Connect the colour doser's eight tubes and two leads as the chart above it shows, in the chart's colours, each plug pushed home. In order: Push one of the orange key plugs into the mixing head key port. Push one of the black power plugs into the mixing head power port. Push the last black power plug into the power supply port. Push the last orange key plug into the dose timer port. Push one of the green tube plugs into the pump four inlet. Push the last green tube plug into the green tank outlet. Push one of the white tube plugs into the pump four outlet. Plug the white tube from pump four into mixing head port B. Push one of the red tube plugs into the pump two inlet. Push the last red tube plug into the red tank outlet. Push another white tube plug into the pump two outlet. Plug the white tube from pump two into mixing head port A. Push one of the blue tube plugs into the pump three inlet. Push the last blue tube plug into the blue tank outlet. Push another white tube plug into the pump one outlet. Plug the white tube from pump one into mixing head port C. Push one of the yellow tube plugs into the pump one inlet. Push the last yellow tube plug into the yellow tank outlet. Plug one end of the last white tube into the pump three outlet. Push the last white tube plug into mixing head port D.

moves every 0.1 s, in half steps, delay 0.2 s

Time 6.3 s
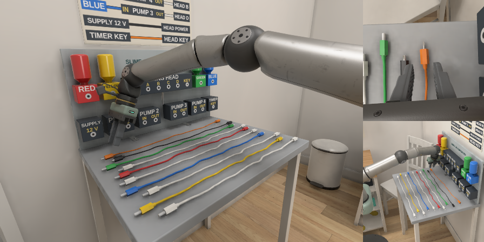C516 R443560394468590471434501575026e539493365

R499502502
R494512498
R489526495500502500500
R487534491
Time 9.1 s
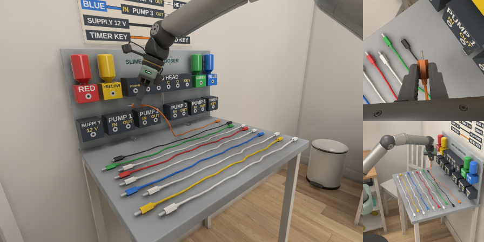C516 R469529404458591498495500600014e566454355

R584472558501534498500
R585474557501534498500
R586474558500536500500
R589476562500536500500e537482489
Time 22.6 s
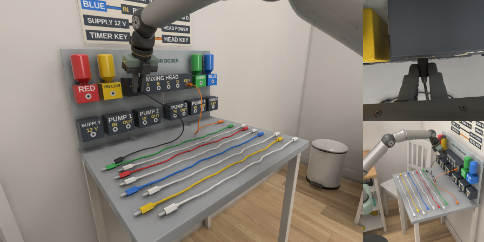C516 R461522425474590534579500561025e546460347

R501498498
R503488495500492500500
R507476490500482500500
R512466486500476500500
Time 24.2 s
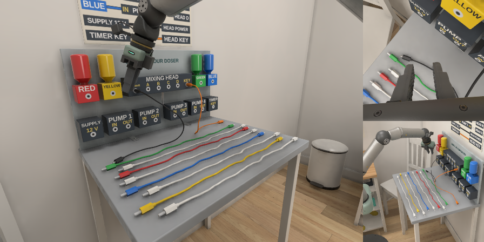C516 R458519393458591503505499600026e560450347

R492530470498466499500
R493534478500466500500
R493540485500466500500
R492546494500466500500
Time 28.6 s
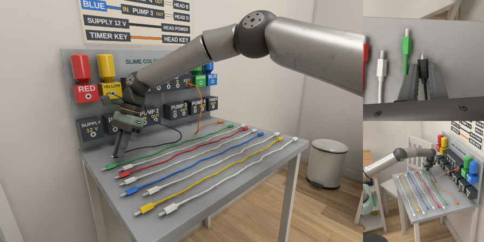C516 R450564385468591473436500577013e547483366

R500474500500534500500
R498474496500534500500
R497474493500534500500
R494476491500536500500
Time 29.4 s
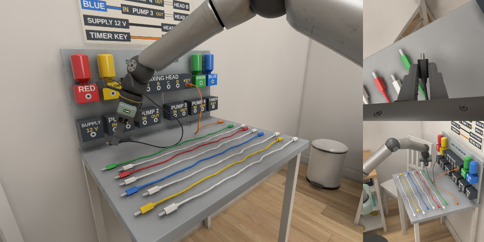C516 R448554382458590493483500599013e549464354

R484488489500538500500
R481496492500536500500
R479504495500536500500
R477506501500536500500
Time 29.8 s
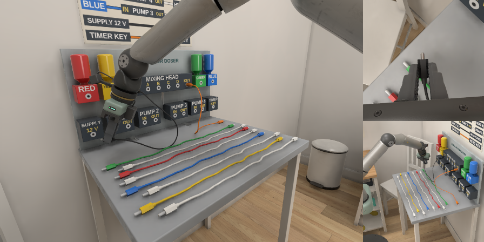C516 R445551380458591505512500599013e544459344

R480506508500536500500
R482506512500534500500
R485504514502532501500
R486502517503530500500
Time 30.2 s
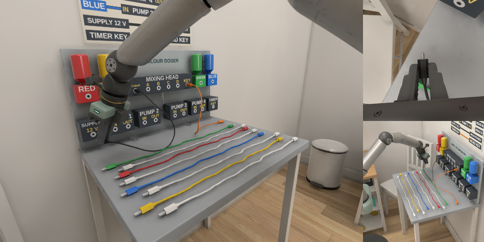C516 R440553381461591516539501592013e537460337

R485504519501530498500
R486504520500530500500
R486504520500530500500
R486504517500532500500
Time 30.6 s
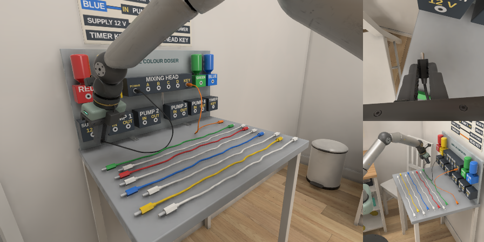C516 R437553386467591526562500579013e531464332

R484504516500530500500
R487502515500526500500
R491502513502520501500
R495502507502510501500
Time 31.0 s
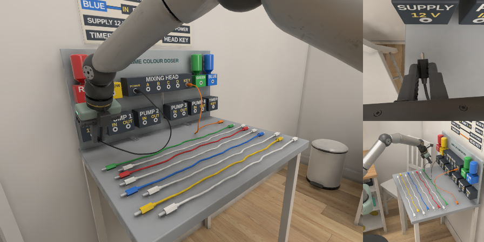C516 R434554389473591532576500565013e524470329

R500500503500504500500
R500500500
hold
R499500502
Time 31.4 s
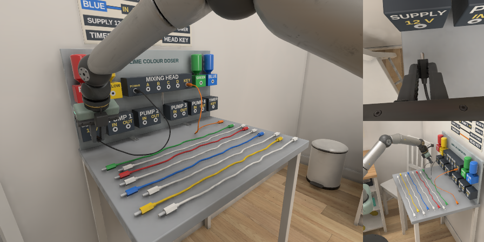C516 R433554390474591533579500561013e523472328

R489500516498498499500
R479502530497498498500
R478502531497500498500
R480500525498500499500
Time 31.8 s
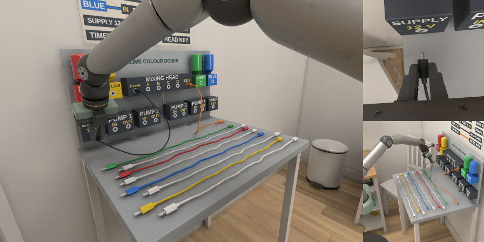C516 R431554393475591532579500562013e522477331

R481500523
R482502522
R485500519
R483500520
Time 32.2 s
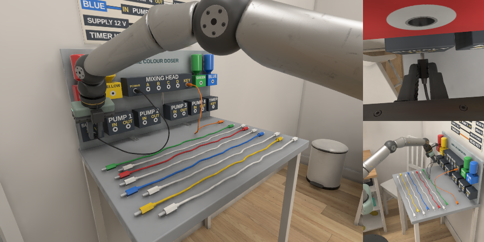C516 R427555398476592531579500562013e519486335

R485500519
R492500511
R498500503
R503500495
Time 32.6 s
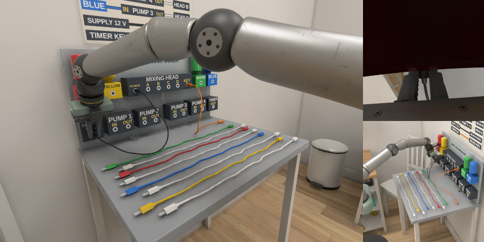C516 R426554399477593530579500562013e518491337

hold
R503500495
hold
hold
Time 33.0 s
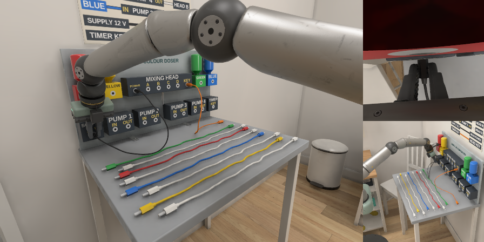C516 R426555399475591532579500562013e519487336

R503498495498500499513
hold
hold
hold
R505490496500502500500
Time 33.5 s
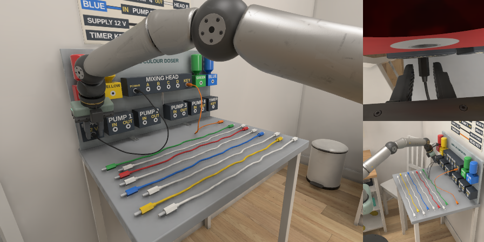C516 R427554398475592531579500562026e519486336

R511468488500508500500
R522446472500514500500
R537440450500518500500
R551438438501520498500
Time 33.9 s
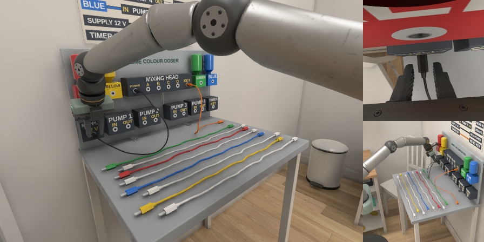C516 R429550397476592532581500558026e521479332

R558444428501522498500
R565450428500524500500
R573450437500524500500
R584452456498524499500e560430456
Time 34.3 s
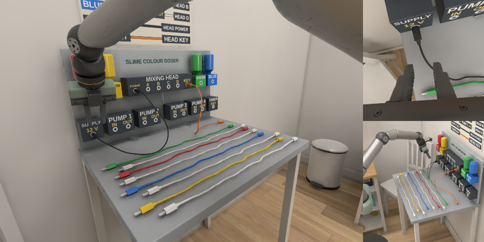C516 R440537382482591536589500545026e529459317

R594458480500524497500e564438471
R599466508500524497500
R598474534500524500500
R594484558500524500500
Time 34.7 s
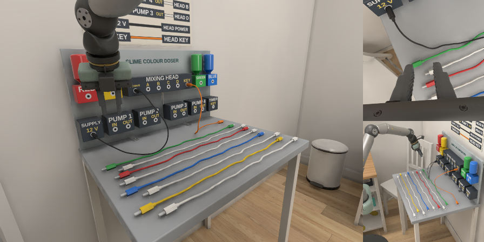C516 R459527375488591539596500528026e543444310

R588488569500524497500
R582492574500524497500
R580492578500522500500
R579494579500522500500
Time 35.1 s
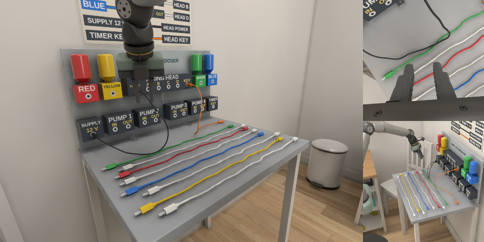C516 R480523387496591540599500510026e551440312

R577494578501522498500
R575496577501522498500
R577494578500522500500
R577494578500522500500
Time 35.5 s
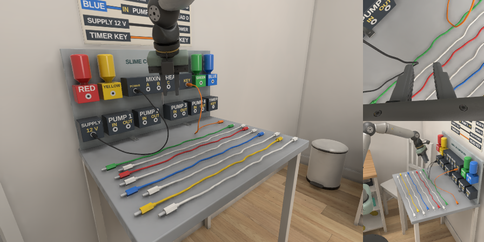C516 R497522405503591541600500493026e554440318

R577494578501522498500
R576494580503522500500
R577496578502522501500
R577494578500522500500
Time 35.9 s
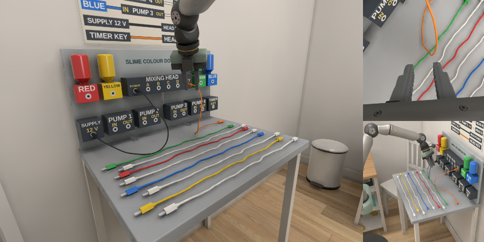C516 R515520422510591540597500476026e555442326

R577494578500522500500
R575496577500522500500
R576498580501524498500
R569512580501524498500
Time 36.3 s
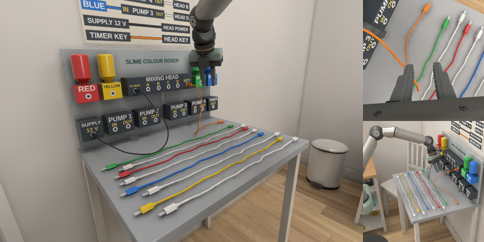C516 R532519439517591537591500460026e556446337

R558532577503526500500
R541552570502526501500
R520572558500526500500
R505584545501524498500
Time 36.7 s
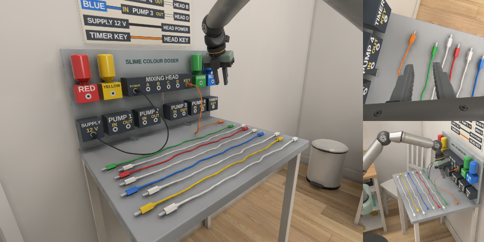C516 R546524457524591534582500442026e555458352

R492588536503520500500
R487590532502518501500
R487590530500518500500
R487582525501518498500
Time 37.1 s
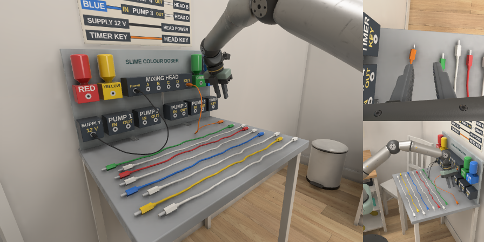C516 R547542466530591529570500429026e551475364

R488566521503514500500
R492544514502508501500
R498518506
R499502502500500500500
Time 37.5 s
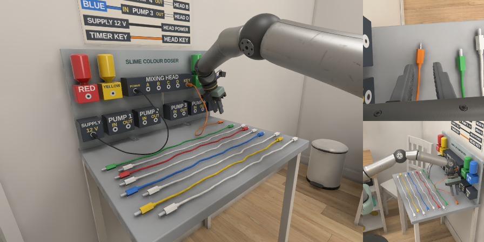C516 R544560472534591526561500421026e549490371

hold
hold
hold
hold
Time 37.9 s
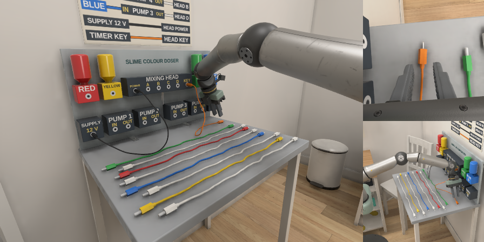C516 R544560472534591526561500421026e549491372

R502514504
R507528507500498500500
R510536510
R511534508500498500500
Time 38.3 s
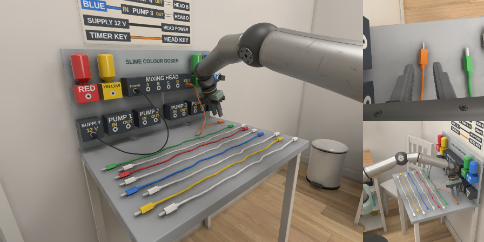C516 R544562473533591526561500421026e550492372

R509532509
R510524507
R507514505
R502504501
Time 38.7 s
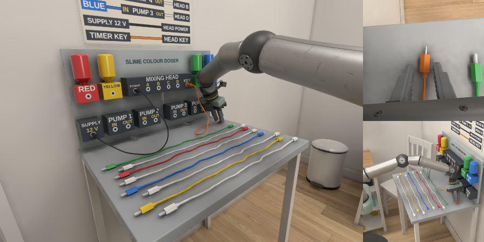C516 R547569475533591526562500422026e551496374

hold
R498500499500500500474
hold
hold
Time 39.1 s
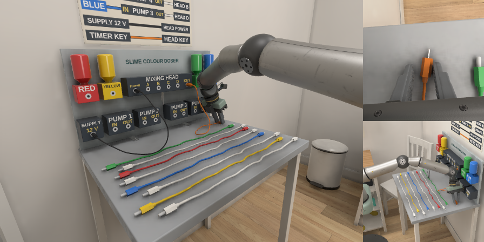C516 R547570475533591526562500422026e551496374

hold
R502500501500498500500
R500494500500492500500
R497488500500484500500
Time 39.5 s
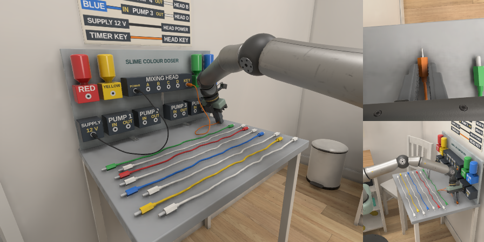C516 R547570475533591527563500422012e551496374

R498474499500476500500
R498468499500470500500
R498466496500470500500
R500466497498470499500
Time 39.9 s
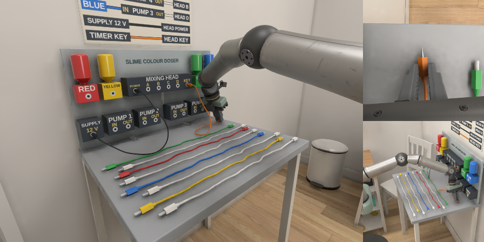C516 R547566475529591531573500432012e551487371

R503468495498468499500
R510472492500466500500
R516476487499466502500
R521480483499464502500
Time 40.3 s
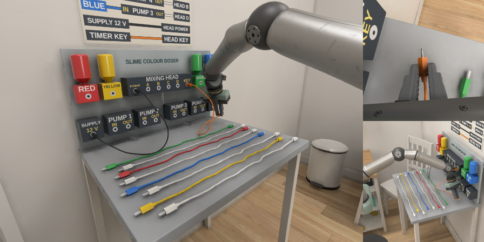C516 R547559474521591537588499452012e555476368

R525482481500464500500
R527480479500464500500
R527482482500464500500
R526484487500464500500
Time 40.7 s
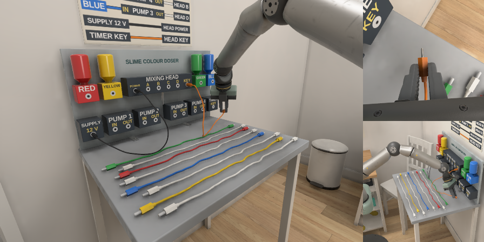C516 R552554470510591541598500478012e564464364

R523488492499464502500
R520494499499466502500
R511502512500466500500
R498508523500466500500
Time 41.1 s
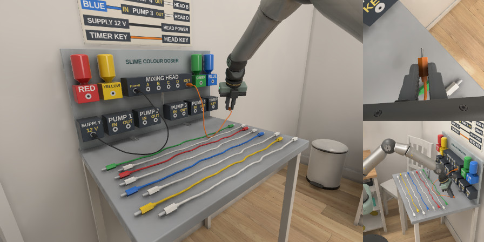C516 R557551467497591542600500506012e576458364

R492510526500468500500
R487508525500470500500
R483504525500470500500
R481504523500470500500
